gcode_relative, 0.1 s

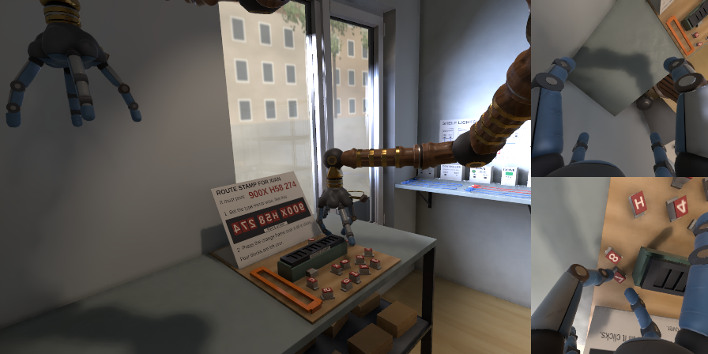R 682 -409 63, 0 1 -100, 54 84 1, 35, tips 0 -28 179, 146 0 157, 0 27 179, -146 0 157. L 763 340 534, 0 0 -100, 0 -100 0, 195, tips 0 110 179, 110 0 179, 0 -110 179, -110 0 179. Base. Camera 43 412 483, 78 -60 -18, -62 -78 -8

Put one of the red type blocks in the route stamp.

T1 G91 G1 X0.0 Y-0.5 Z-3.2
